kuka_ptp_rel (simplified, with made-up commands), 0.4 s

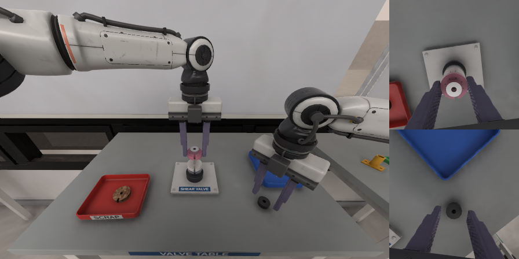R joints 109 51 -96 120 -74 92 -60, 375 -196 41, -1 0 -100, -77 -63 1, 48. L joints 125 6 -111 74 128 -86 60, 470 4 120, -1 0 -100, 0 -100 0, 47. Torso joints 251. Base. Camera 160 1 384, 86 1 -51, 1 -100 0

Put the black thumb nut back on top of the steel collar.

R: PTP_REL {A1 -2.55, A2 0.34, A3 -1.38, A4 1.05, A5 -3.12, A6 -2.21, A7 0.38}
L: PTP_REL {A1 -1.26, A2 0.30, A3 -0.45, A4 1.53, A5 -1.15, A6 1.75, A7 0.81}
L: GRIP(36.7)
